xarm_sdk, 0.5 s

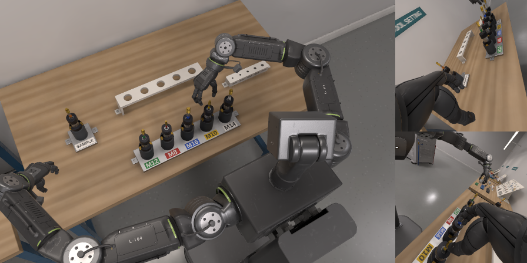R 464 -29 242, -26 -2 -97, -9 100 0, 46, tips 12 10 105, 20 69 106, 5 69 105, -8 34 55, -18 32 50. L 444 564 202, 0 0 -100, -70 71 0, 51, tips 13 -8 105, 20 -71 105, 5 -71 106, -8 -34 56, -18 -33 50. Base. Camera -79 367 1284, 38 -26 -89, -48 -87 5
right.set_servo_cartesian([463.6, -28.7, 241.8, 179.8, -15.2, -174.8])
right.set_gripper_position(490)
right.move_thumb(12.2, 10.0, 104.6)
right.move_index(19.7, 69.1, 105.7)
right.move_middle(5.0, 68.9, 105.2)
right.move_ring(-8.2, 33.7, 55.1)
right.move_little(-18.2, 32.4, 49.6)
left.set_servo_cartesian([443.9, 563.8, 202.4, -179.8, -0.1, -135.2])
left.set_gripper_position(539)
left.move_thumb(12.9, -7.6, 104.9)
left.move_index(20.1, -71.1, 105.4)
left.move_middle(4.7, -71.4, 105.9)
left.move_ring(-8.1, -33.8, 55.6)
left.move_little(-17.9, -32.9, 49.8)
base.move(0.0, 0.0, 0.0)

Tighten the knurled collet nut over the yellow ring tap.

right.set_servo_cartesian([463.2, -41.0, 155.5, 180.0, -16.8, -174.1])
right.move_thumb(12.3, 9.7, 104.6)
right.move_index(19.7, 69.4, 105.7)
right.move_middle(5.0, 68.9, 105.3)
right.move_ring(-8.2, 33.7, 55.2)
right.move_little(-17.9, 32.3, 49.3)
left.set_servo_cartesian([444.3, 564.2, 201.9, -179.9, -0.1, -135.2])
left.set_gripper_position(541)
left.move_thumb(12.6, -7.1, 104.9)
left.move_index(20.1, -71.0, 105.4)
left.move_middle(4.7, -71.6, 105.9)
left.move_ring(-8.1, -33.8, 55.7)
left.move_little(-17.7, -33.0, 49.3)
base.move(0.1, 0.0, 0.0)
